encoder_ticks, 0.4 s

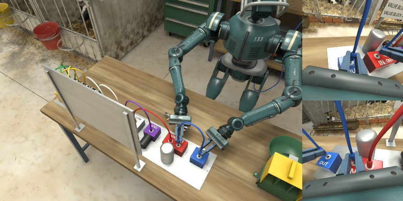R joints 79 21 -94 60 -147 18 56, 752 -67 923, 84 39 -38, 42 -91 0, 14. L joints 80 20 -96 59 -145 17 56, 752 58 922, 83 -40 -39, -43 -90 -1, 14. Torso joints 351. Base. Camera 1263 180 1889, -51 -40 -76, -55 83 -6
2945,2286,979,2732,378,2252,2684,14,2959,2271,956,2719,402,2247,2680,14,351,0,0,2048

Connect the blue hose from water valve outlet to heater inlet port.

2916,2276,996,2709,351,2239,2684,0,2940,2259,957,2690,401,2229,2674,0,351,0,0,2048
